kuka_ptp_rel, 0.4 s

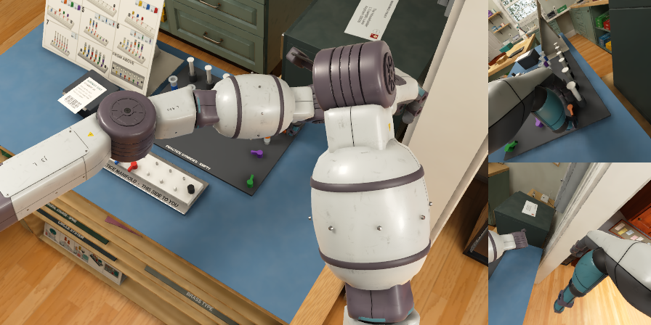R joints 114 31 -46 91 57 -110 42, 792 -155 492, 0 0 -100, 100 0 0, 119, tips 21 -14 152, 30 130 154, 6 130 155. L joints 109 8 -102 36 65 -103 138, 947 211 36, 11 7 -99, 31 -95 -3, 39, tips 21 -28 153, 34 -87 155, 9 -88 154. Torso joints 471. Base. Camera 285 -440 1189, 36 44 -82, 76 -65 -2

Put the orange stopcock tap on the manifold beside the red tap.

R: PTP_REL {A1 -0.01, A2 -0.03, A3 -0.02, A4 -0.06, A5 -0.02, A6 0.03, A7 -0.02}
L: PTP_REL {A1 -0.32, A2 -0.25, A3 0.03, A4 -0.63, A5 -0.17, A6 0.33, A7 -0.21}
L: GRIP(36.0)
L: SET_thumb({thumb_x -0.1, thumb_y -2.5, thumb_z 0.0})
L: SET_index({index_x 0.0, index_y 3.5, index_z 0.0})
L: SET_middle({middle_x 0.0, middle_y 2.5, middle_z 0.0})
